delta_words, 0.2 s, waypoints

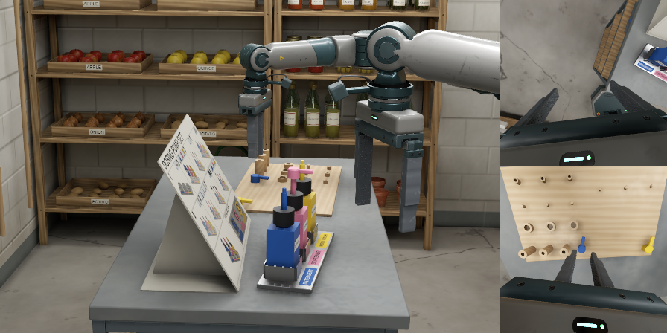R 18 583 2212, 1 100 0, -36 0 -93, 34. L 214 424 1252, 0 100 0, -36 0 93, 128. Base. Camera 679, 0 27 96, 100 0 0

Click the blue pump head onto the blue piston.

R left 1 down 15 away 8 tipaway 0 L right 0 tipaway 0 B500500500
